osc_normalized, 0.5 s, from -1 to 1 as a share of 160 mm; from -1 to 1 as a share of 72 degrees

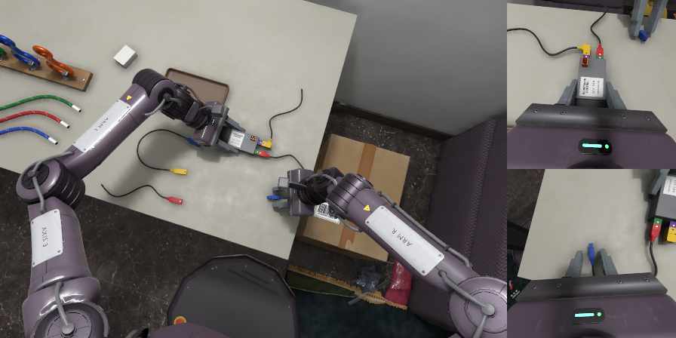R 442 56 20, -22 47 -85, 91 42 0, 33. L 539 225 18, 8 -70 -71, -99 -11 0, 51. Camera 302 63 943, 19 9 -98, 43 -90 0

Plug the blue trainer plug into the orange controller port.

[-0.004, -0.004, -0.008, 0.006, 0.002, -0.007, 1.00, 0.000, 0.000, 0.000, 0.000, 0.000, 0.000, 0.24]
